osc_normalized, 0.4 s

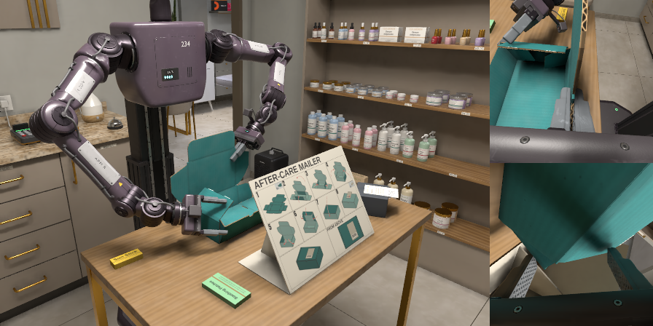R 457 -89 890, 45 87 -22, -54 46 70, 86. L 295 97 990, -1 -81 -59, -100 -1 2, 3. Base. Camera 1246 -743 1454, -68 64 -36, 69 73 0

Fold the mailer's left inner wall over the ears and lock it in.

[-0.028, 0.018, -0.019, -0.238, 0.178, -0.023, -0.32, 0.032, -0.001, 0.001, 0.000, 0.000, 0.000, 1.00, 0.000, 0.000, 0.000]
